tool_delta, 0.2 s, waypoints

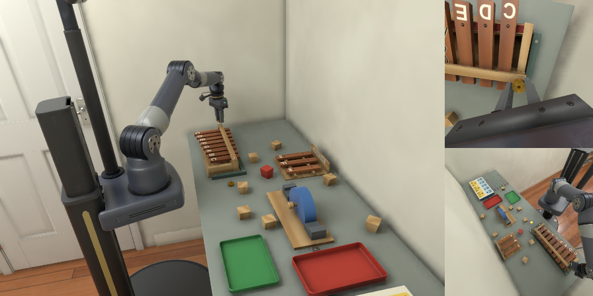R -70 635 1587, 0 100 -1, -58 1 82, 26. Base. Camera 737, -4 45 89, 100 9 0

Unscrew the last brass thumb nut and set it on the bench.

R502468499500500518494 B500500500
